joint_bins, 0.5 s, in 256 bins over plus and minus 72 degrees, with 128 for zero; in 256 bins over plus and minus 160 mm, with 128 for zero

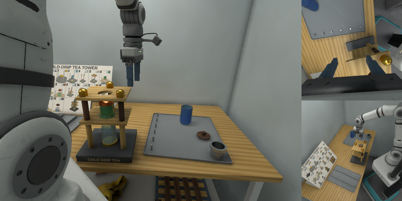R joints -28 11 113 0 56 87, 451 208 271, 0 1 -100, -86 -51 0, 76. Torso joints 496. Base. Camera 67 -223 414, 69 62 -37, 67 -74 2

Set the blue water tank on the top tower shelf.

143 152 105 127 128 101 177 128 128 128 128
